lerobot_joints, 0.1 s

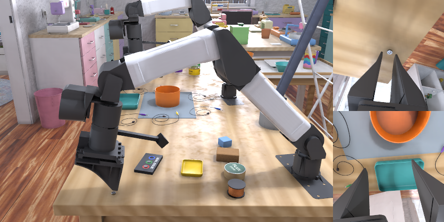R joints 0 27 72 83 89 2, 397 -296 118, -4 2 -100, 4 100 2, 75. L joints -1 46 61 61 90 -2, 532 308 27, 22 0 -98, 3 100 0, 21. Camera 503 937 449, -13 -92 -37, -99 14 -1
{"right_j1.pos": -0.1, "right_j2.pos": 26.7, "right_j3.pos": 72.5, "right_j4.pos": 82.9, "right_j5.pos": 88.9, "right_j6.pos": 2.3, "right_grip.pos": 100, "left_j1.pos": -0.9, "left_j2.pos": 46.0, "left_j3.pos": 60.7, "left_j4.pos": 60.7, "left_j5.pos": 89.6, "left_j6.pos": -2.4, "left_grip.pos": 27}

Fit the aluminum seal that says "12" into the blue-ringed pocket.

{"right_j1.pos": -0.1, "right_j2.pos": 26.7, "right_j3.pos": 72.5, "right_j4.pos": 82.9, "right_j5.pos": 88.9, "right_j6.pos": 2.3, "right_grip.pos": 100, "left_j1.pos": -0.9, "left_j2.pos": 46.3, "left_j3.pos": 61.2, "left_j4.pos": 59.5, "left_j5.pos": 89.6, "left_j6.pos": -2.4, "left_grip.pos": 27}
